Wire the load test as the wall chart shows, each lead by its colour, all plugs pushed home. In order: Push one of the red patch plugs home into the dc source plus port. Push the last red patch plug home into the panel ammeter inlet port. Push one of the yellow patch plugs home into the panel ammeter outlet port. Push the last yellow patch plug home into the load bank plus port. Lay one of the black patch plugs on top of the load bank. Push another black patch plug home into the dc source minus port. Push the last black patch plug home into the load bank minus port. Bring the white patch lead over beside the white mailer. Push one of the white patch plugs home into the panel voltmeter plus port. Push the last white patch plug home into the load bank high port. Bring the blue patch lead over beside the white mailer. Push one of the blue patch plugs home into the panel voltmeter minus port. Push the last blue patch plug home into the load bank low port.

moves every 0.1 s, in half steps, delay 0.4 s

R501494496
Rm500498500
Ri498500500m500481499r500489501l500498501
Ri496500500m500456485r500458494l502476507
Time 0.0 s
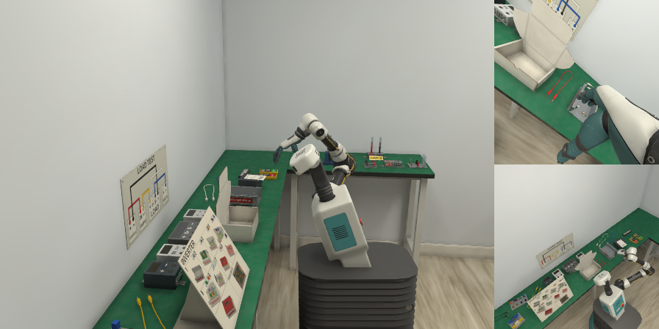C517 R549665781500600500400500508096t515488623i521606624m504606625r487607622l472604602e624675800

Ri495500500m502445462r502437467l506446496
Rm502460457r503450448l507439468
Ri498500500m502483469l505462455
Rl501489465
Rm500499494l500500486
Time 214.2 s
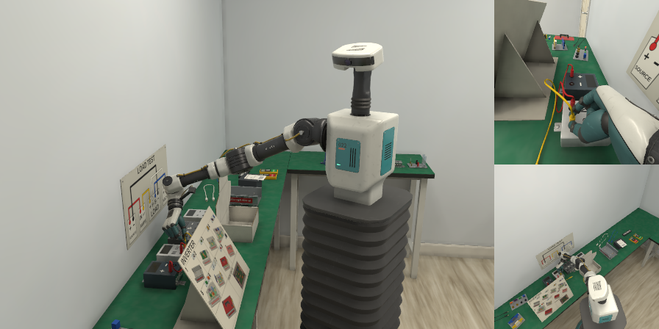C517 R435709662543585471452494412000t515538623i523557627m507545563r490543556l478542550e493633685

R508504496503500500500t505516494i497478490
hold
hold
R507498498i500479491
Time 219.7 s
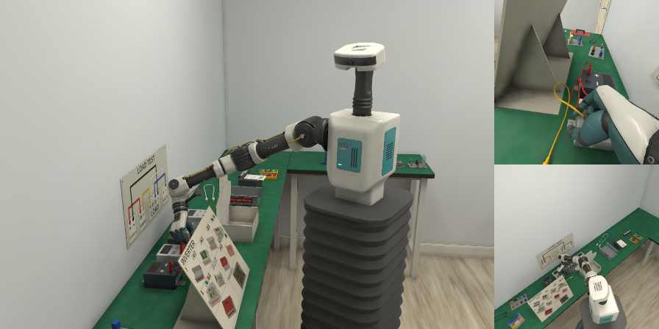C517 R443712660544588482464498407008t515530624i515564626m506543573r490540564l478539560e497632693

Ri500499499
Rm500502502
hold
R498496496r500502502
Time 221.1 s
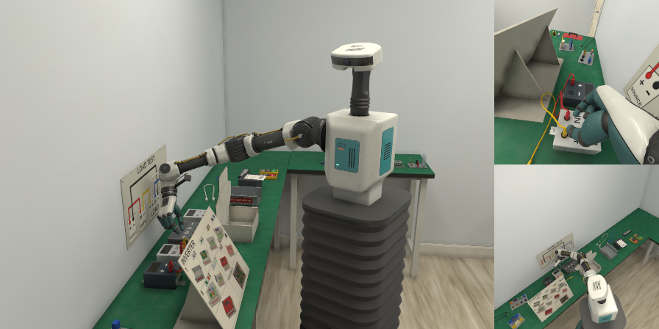C517 R430695659540590485461502408009t515530624i515563625m506545575r490541568l478539560e492621694

R476496479537520531500
R484496488529516528500
R490494493520512523500
R496494499510508513500
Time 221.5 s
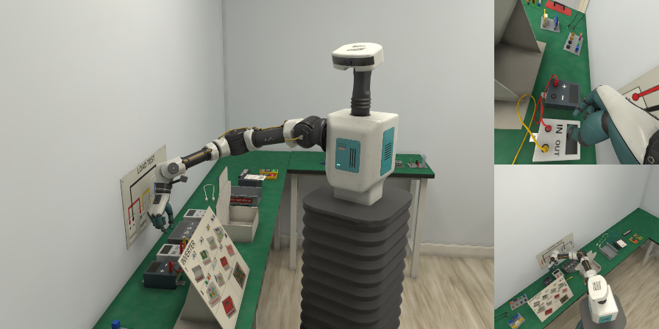C517 R422690649525597507449519416008t515530624i515563625m506544575r490540566l478539560e492616696

R500496500
R503498500502500501500
hold
R503496500
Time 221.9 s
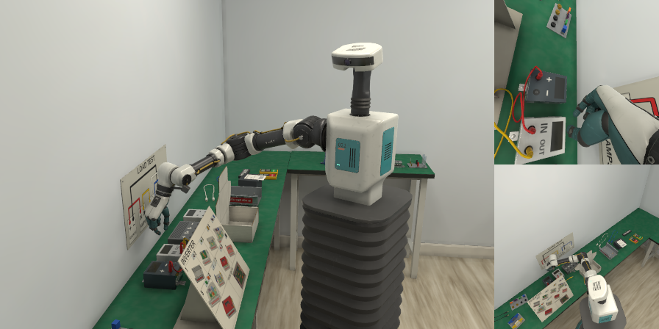C517 R417689646508596525436524427008t515530624i515563625m506544575r490540566l478539560e494621696

hold
B497500501
B489499505
B479497510
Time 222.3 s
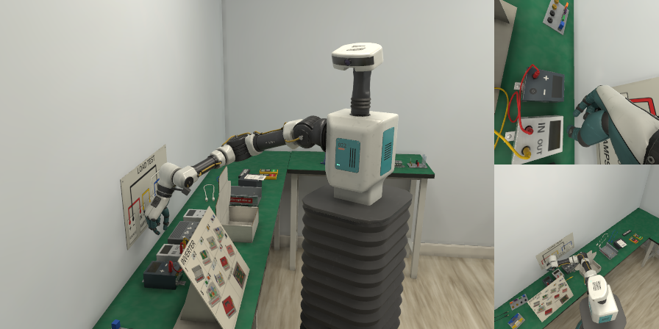C517 R417689646506596527434524429008t515530624i515563625m506544575r490540566l478539560e494622696

B469496515
B460495519
B452494524
B446493526
B441493529
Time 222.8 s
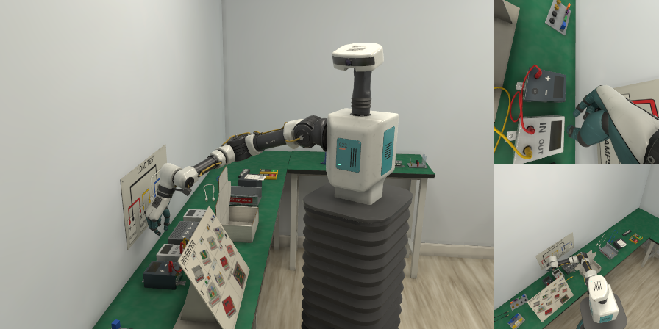C517 R418690646506596527435525428008t515530624i515563625m506544575r490540566l478539560e495622699

B437492531
B436491532
B436491531
B435491532
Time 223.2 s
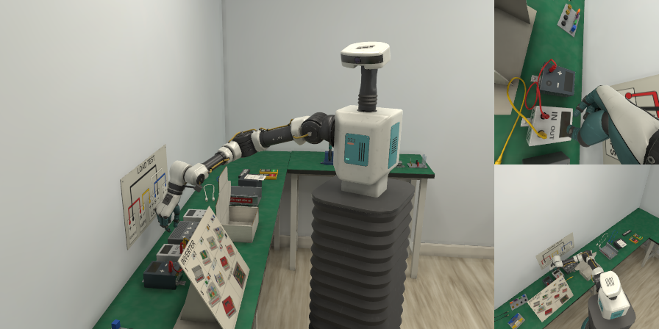C517 R428689653504596528440524423008t515530624i515563625m506544575r490540566l478539560e501621709

B438492531
B442493529
B448493525
B454494522
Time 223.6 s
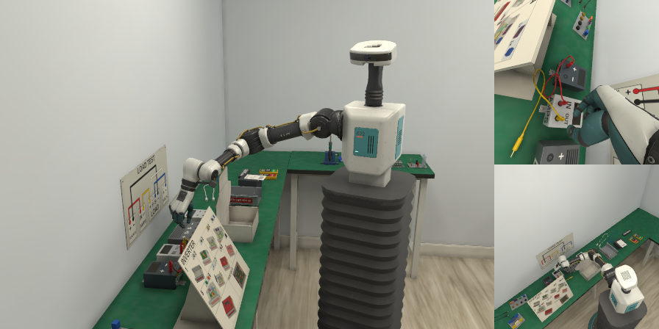C517 R440689661501596528448524418008t515530624i515563625m506544575r490540566l478539560e507622724

B462495519
B472497514
B481498509
B491499505
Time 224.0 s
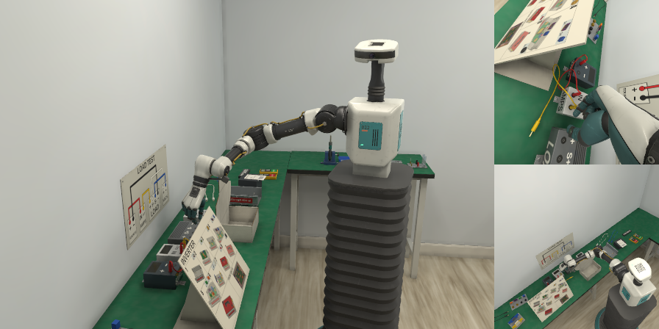C517 R450689670499596528455524414008t515530624i515563625m506544575r490540566l478539560e512622738

hold
hold
hold
hold
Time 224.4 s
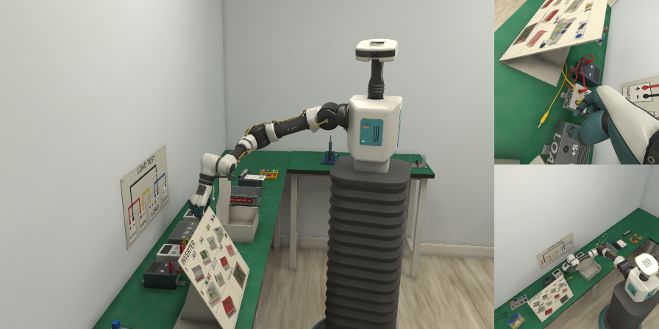C517 R455689675498596527459524412008t515530624i515563625m506544575r490540566l478539560e514623745

hold
R504512495500502513500
R504530485499504527500
R512550484501504538500
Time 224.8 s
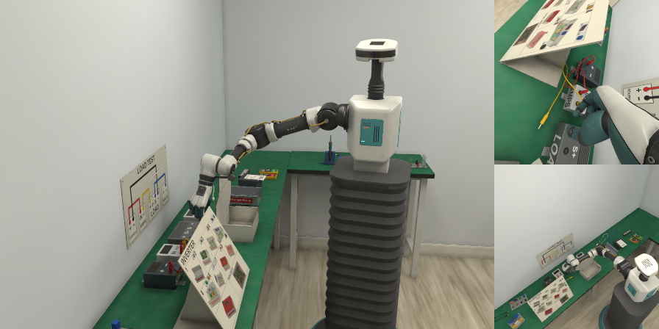C517 R455689674498596528459524412008t515530624i515563625m506544575r490540566l478539560e514622745

R516558492503502545500
R524562495503502548500
R525560497502500550500
R515560494502496550500
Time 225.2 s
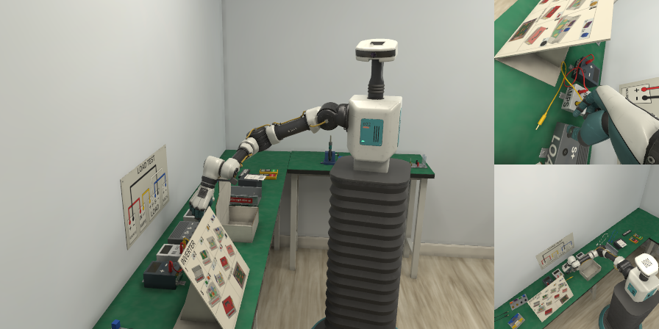C517 R455693673490596528456521412008t515530624i515563625m506544575r490540566l478539560e516628745

R499560489503494545500
R485554486504494538500
R480544487505494529500
R485524493504494518500
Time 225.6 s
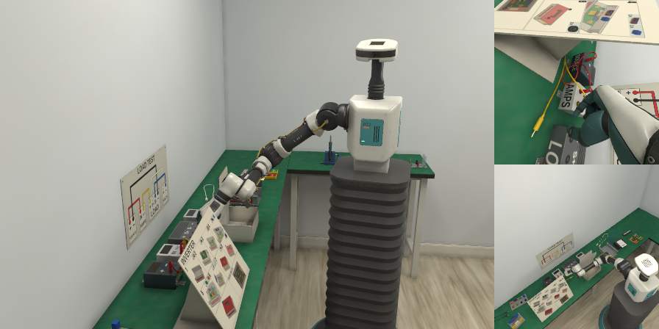C517 R457705672461587529450507413008t515530624i515563625m506544575r490540566l478539560e530649746

R495508496
hold
hold
hold
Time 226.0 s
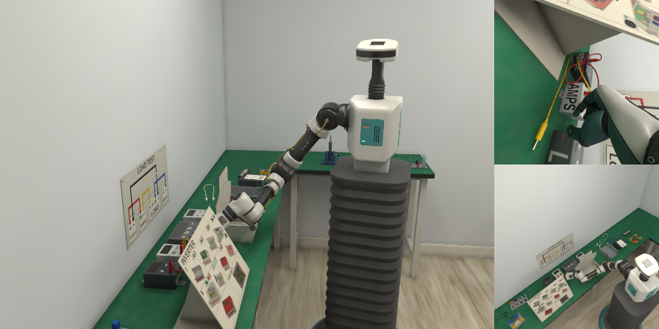C517 R455716669438573529453496412008t515530624i515563625m506544575r490540566l478539560e542663738

hold
R500496500
R497498500
R496498499
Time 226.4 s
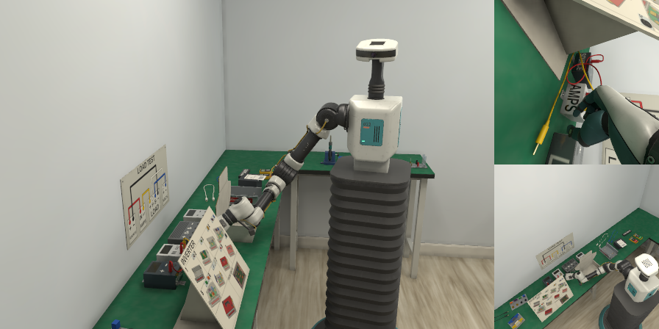C517 R454717669435571529455495411008t515530624i515563625m506544575r490540566l478539560e543664737

hold
hold
hold
R500514500
R496530502
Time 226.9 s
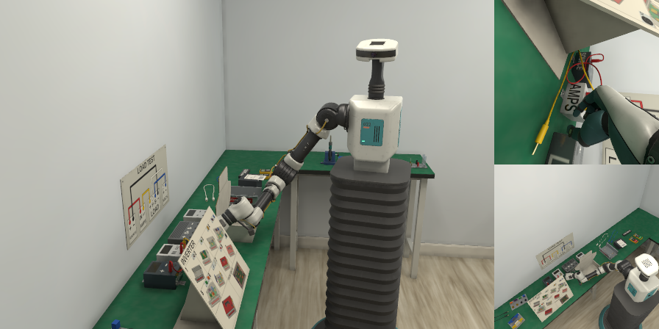C517 R453717669435571529455495411008t515530624i515563625m506544575r490540566l478539560e543663737

R496538502
R496532499
R498528499
R500522500
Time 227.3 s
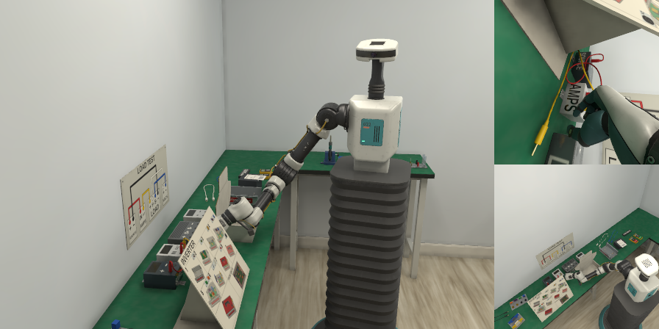C517 R453718669435571529455495411008t515530624i515563625m506544575r490540566l478539560e543664736

R507514500
R514508501500498500500
R523502503502496501500
R529498502500494500500i500501501
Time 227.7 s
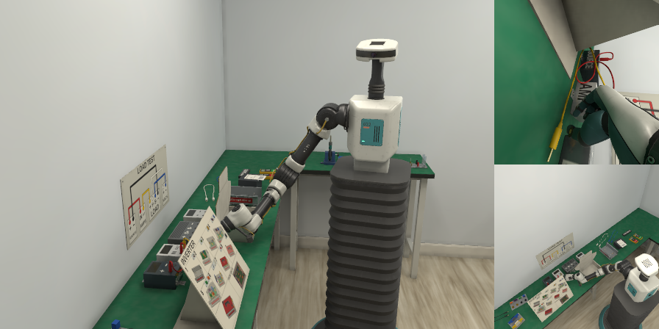C517 R452725669435571529455495411008t515530624i515563625m506544575r490540566l478539560e545666732

R536498502500494500500
R537498501500494500500
R540498501500492500500
R542498502500492500500t502498501
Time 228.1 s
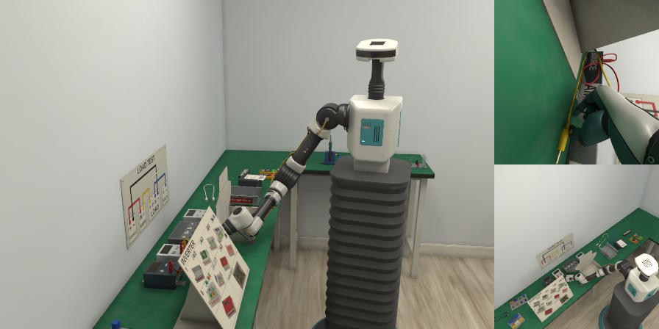C517 R453728669435570528456495410007t514531624i515563625m506544575r490540566l478539560e546666732

R546498503500492500500
R549498502500492500500
R550500503501492498500t504497501
R550500503501490498500t504497501
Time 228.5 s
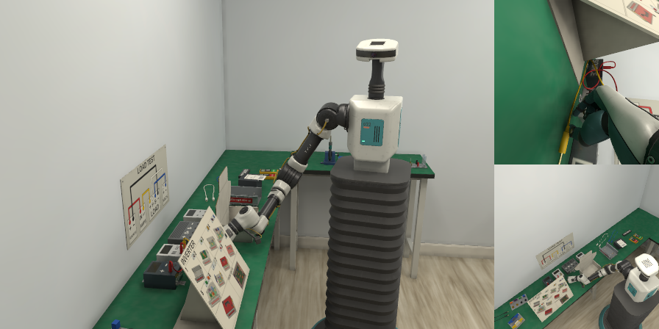C517 R461728669434570525461495408007t514531624i515564626m506544574r490540566l478539560e549667737

R552500505500490500500
R551500506500490500500t505496501
R549502505500490500500t506496501
R548502504500490500500
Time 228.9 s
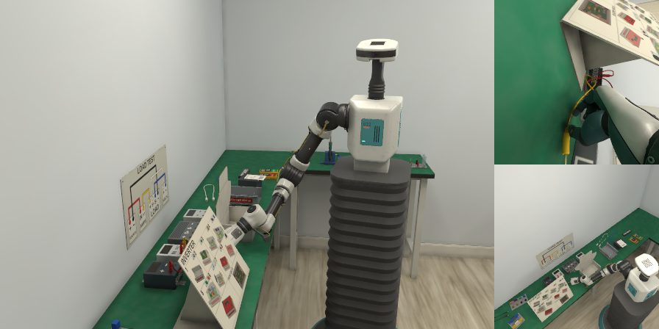C517 R470728670432570521466496406007t513531624i515564626m506544574r490540566l478539560e553667744

R548502504498492499500t507497501
R545500504498492499500
R540500503500492497500t508498501
R535496504
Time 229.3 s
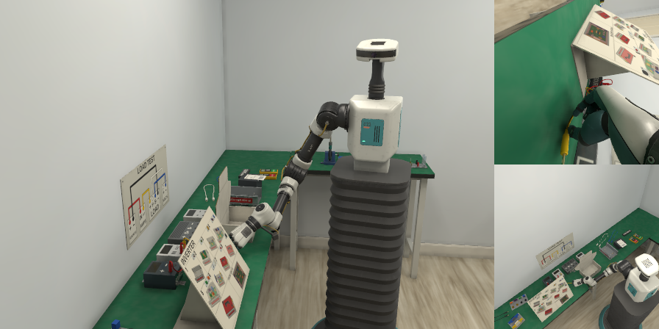C517 R478728671431570517472496404008t513531624i515564626m506544574r490540566l478539560e557667750

R519488505500502500500t508499500
R503478502500508500500
R494472501500512500500
R496470502500514500500t499500500
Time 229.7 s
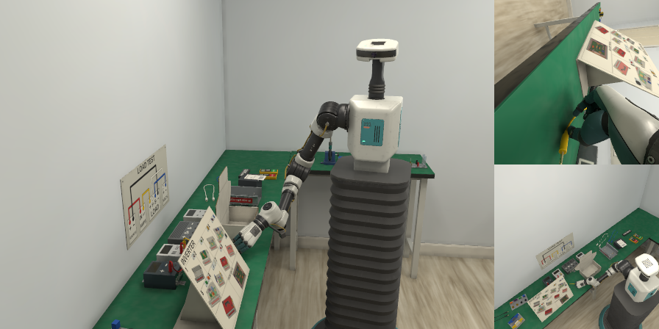C517 R488728671430570512479496402010t513529625i515564626m506544574r490540566l478539560e561666755

R498470503500516500500t496502500
R500472503500518500500t495502500
R499472502502518501500t496501500
R500474503502518501500
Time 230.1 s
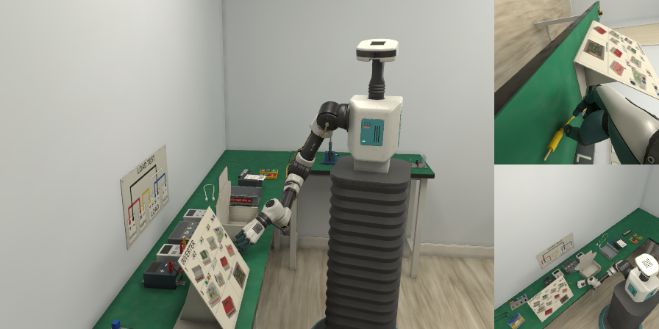C517 R490724673431571514476496403011t521528625i515564626m506544574r490540566l478539560e562666757

R500482500500512500500
hold
R501496498
hold
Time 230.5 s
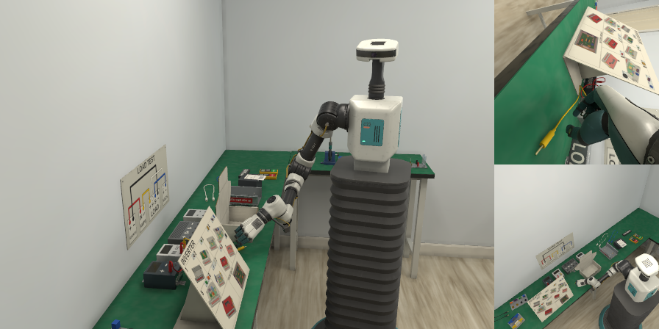C517 R489719674433571522464496407009t516530625i515564626m506544574r490540566l478539560e562666756

hold
Rt500499500i500502500
Rt499490502i499512502
Rt499476502i499527502
Rt500465499i500535498
Rt501469496i501528495
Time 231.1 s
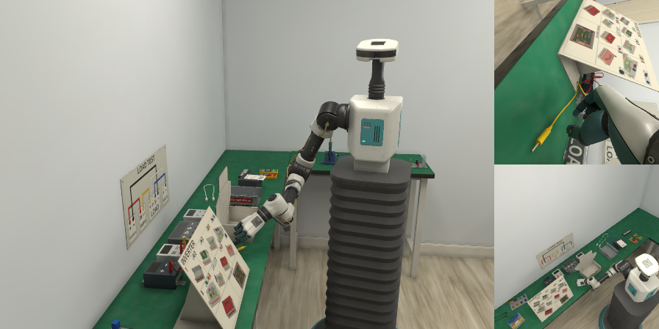C517 R489717675434571526459496409009t515530625i515564626m506544574r490540566l478539560e562667755

hold
hold
Rt500497499
hold
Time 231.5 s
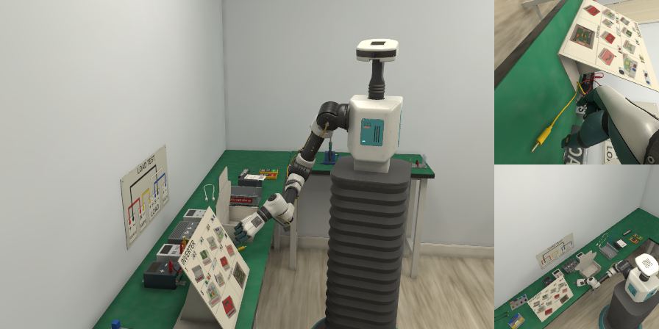C517 R489717675434571526459496409045t514507627i514591628m506544574r490540566l478539560e562667755

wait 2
R500496503494514495500t500515501i500490500
R498492506485528491500t500517499i500489500
R497490510478540486500t500515496i500490499
R497490513477546485500t500512489i500490488
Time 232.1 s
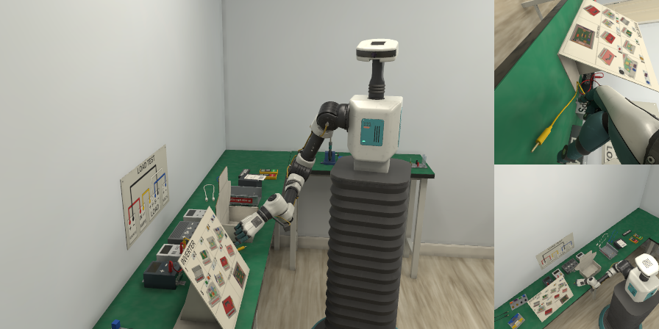C517 R489717675434571526459496409069t515488623i515601625m506544574r490540566l478539560e562667755

R498490516475550483500t500511485i500488482
R501490516474552485500t501511488i501490485
R503490515474550485500t501512493i501491493
R503492515477548485500t501510497i501490498
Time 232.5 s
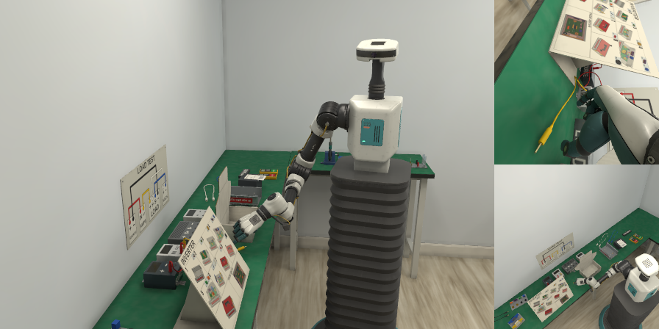C517 R489716676443577529444490417047t515505622i515590625m506544574r490540566l478539560e561667754

R503492512481540488500t500505499i501490500
R504494508486530492500t501506500i501495500
R503496502492516497500t500499500i500499500
R503496500498506499500t500500499i501496498m500500499r500500499l501501499
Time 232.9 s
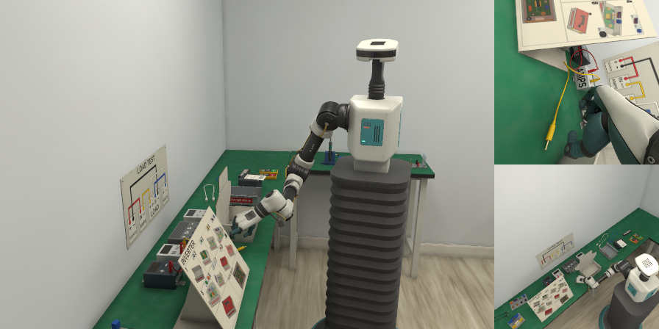C517 R490716680464588530418485445026t516519608i516576608m506544574r490540566l478539560e559667752

Rt500501500i500498500m499500500r500501500l501500500
Rt501503500m500500501r500500501
R501498498500500500500t500502499i500498499m500500499r500500499
Rt500502500i499500500m501500500r500499500
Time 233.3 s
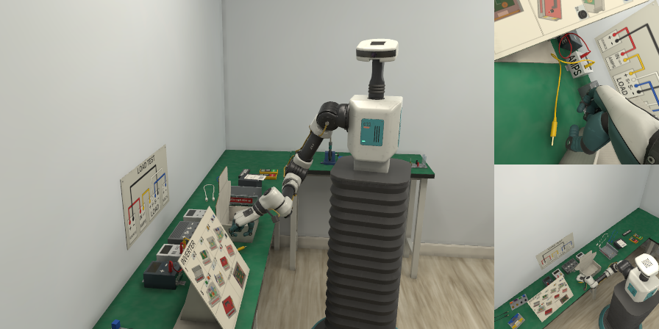C517 R491715682476593527407486466014t517526607i517567608m506544574r490540566l478539560e557667751

Rt500503499i500497499m500500499r500500499l500500499
Rt500500501i500501501m500500501r500500501l500501500
hold
hold
R502498497
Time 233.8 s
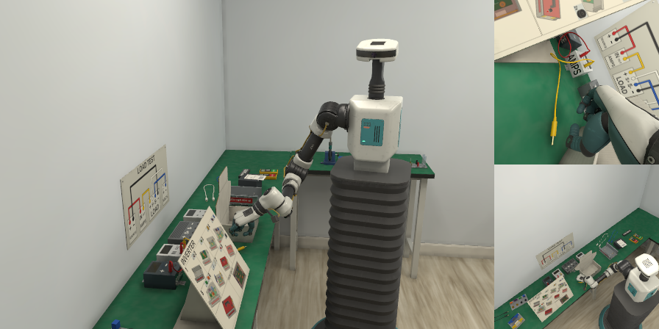C517 R491715682477593527407486467011t517528606i518565607m507543574r490540566l479539560e557667751

hold
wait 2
B503501498
B509503492
B518507483
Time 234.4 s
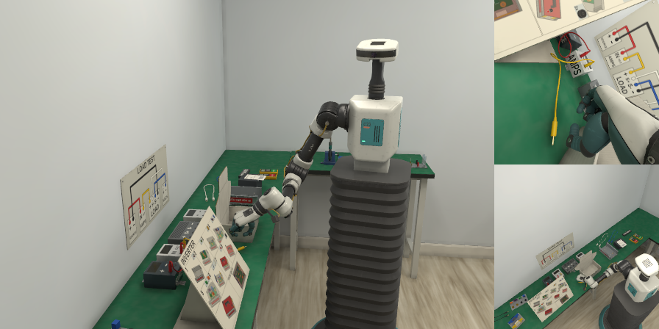C517 R491715682477593527407486466011t517528607i518565608m506543574r490540567l479540560e558667751

B527510475
B535513467
R500498493 B542515461
B547516456
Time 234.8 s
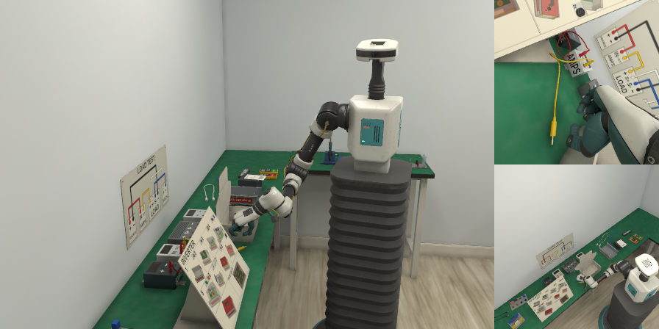C517 R490715682477594527406486468011t517528607i518565608m506543574r490540567l479540560e558667750

B549517454
B550517453
R500498500 B548516456
B545515459
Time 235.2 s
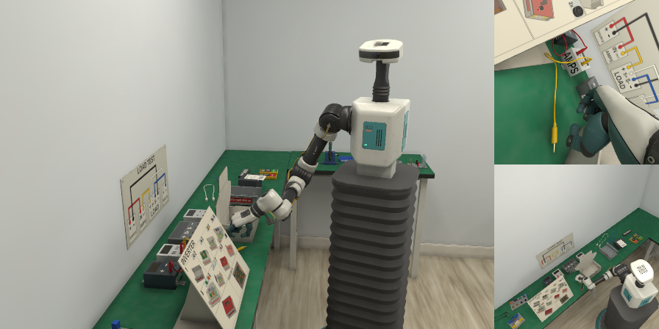C517 R488715679480593530403486478011t517528607i518565608m506543574r490540567l479540560e562668740

B540514462
B532512469
B525510476
B516506485
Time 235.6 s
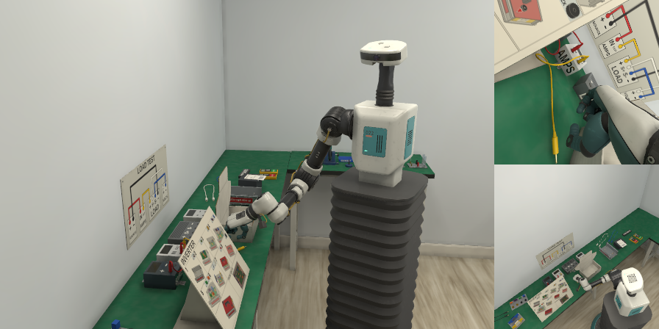C517 R484715677484593532401486491011t517528607i518565608m506543574r490540567l479540560e566667728

hold
hold
hold
hold
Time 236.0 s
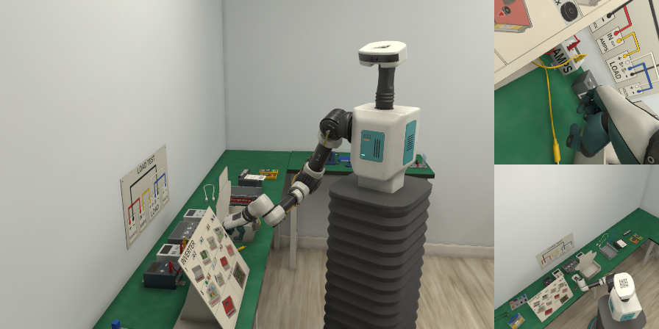C517 R481715675487593533401487500011t517528607i518565608m506543574r490540567l479540560e568667719

hold
hold
hold
hold
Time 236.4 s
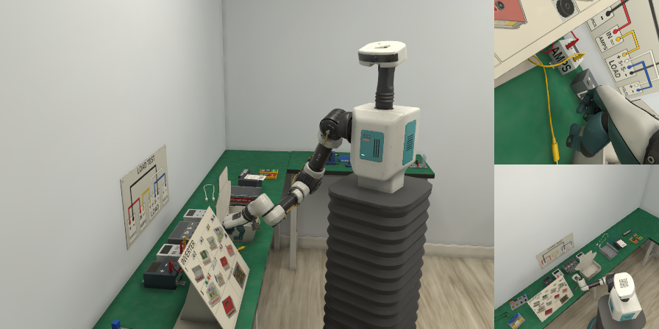C517 R482715677487594533401487500011t517528607i518565608m506543574r490540567l479540560e568667718

hold
hold
R508494503496512499500
R514492508491526498500
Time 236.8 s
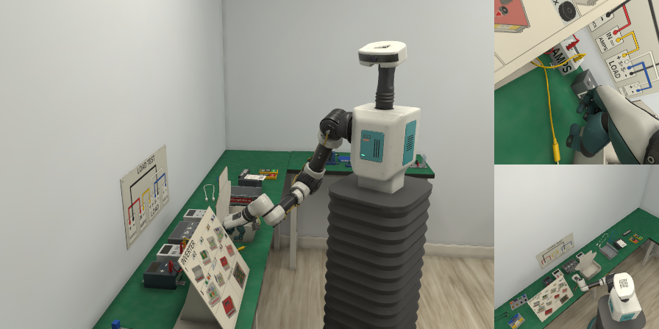C517 R482715676487593533401486500011t517528607i518565608m506543574r490540567l479540560e568667718

R521492516487540497500
R527492521486546499500
R532496524486550499500
R535502530487550497500
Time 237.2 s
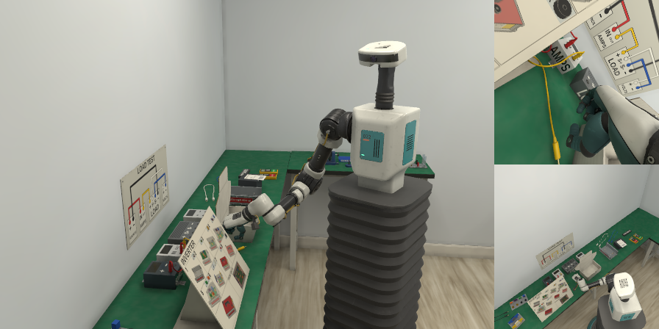C517 R482715676488594533401487503011t517528607i518565608m506543574r490540567l479540560e568667718

R536510532490550497500
R534518534491546498500
R528520529494538498500
R522516524495528496500
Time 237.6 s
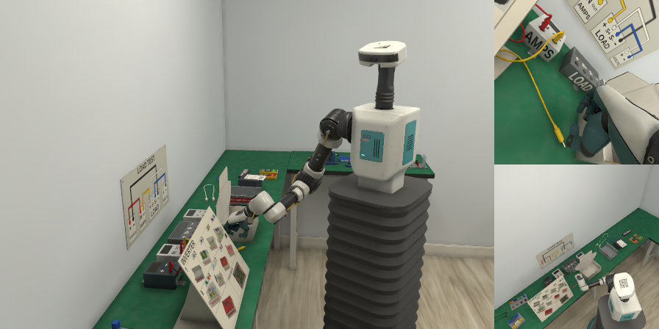C517 R488714681499597523408490539011t517528607i518565608m506543574r490540567l479540560e567666718

R512508514500516497500
R505502504501506498500
hold
hold
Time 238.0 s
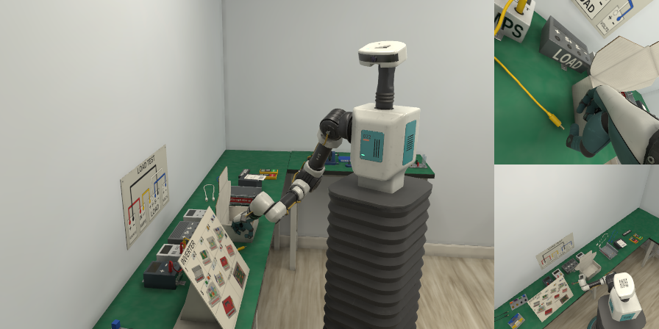C517 R495718688507598516424495565011t517528607i518565608m506543574r490540567l479540560e568665721

hold
R495510491500498500500
R488524483500496500500
R483528479500496500500
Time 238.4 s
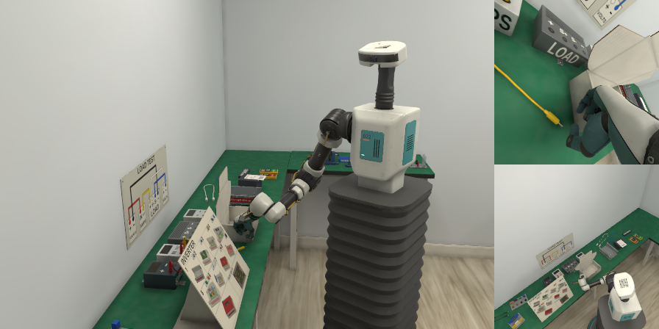C517 R496719689509598516427496568011t517528607i518565608m506543574r490540567l479540560e567665721

R483526479500494500500
R488526483
R494526488
R496524495
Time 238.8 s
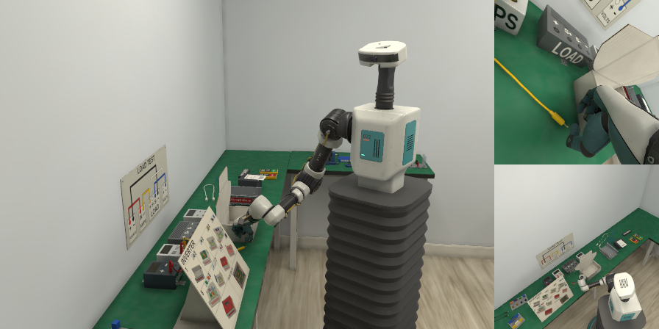C517 R494723687509598516426496567011t517528607i518565608m506543574r490540567l479540560e568667718

R500520497
R501516498
R501510498
R500506497
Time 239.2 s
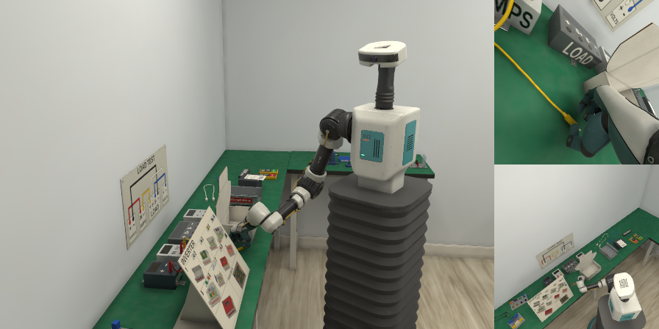C517 R492728685508598516424496565011t517528607i518565608m506543574r490540567l479540560e569670712

R500500497
hold
hold
hold
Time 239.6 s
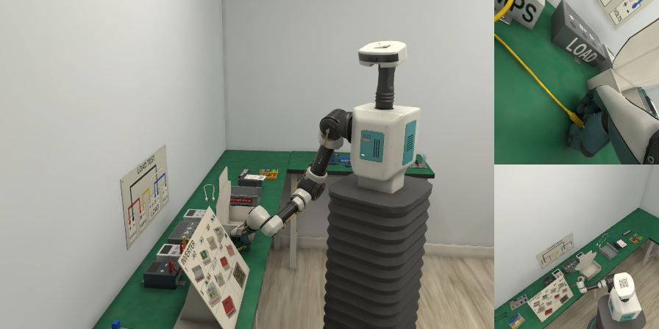C517 R492732684508598516424496565011t517528607i518565608m506543574r490540567l479540560e569671710

R501498498
hold
R501500498
R501502498
Rt500505500i500495500
hold
Ri501495500
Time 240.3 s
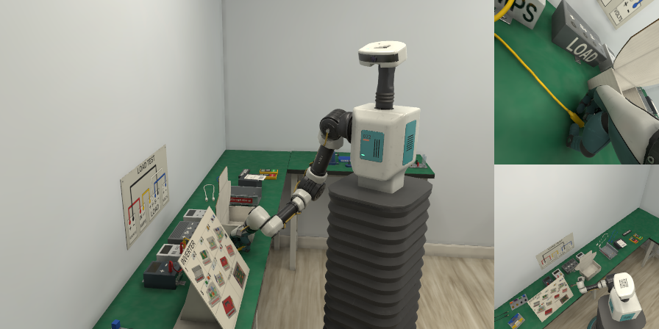C517 R492732684508598516424496565011t517528607i518565608m506543574r490540567l479540560e569671710

Ri501495500
R501500498t501502500i501495500
Ri500495500
R501502498t501499499i500499499r500500499
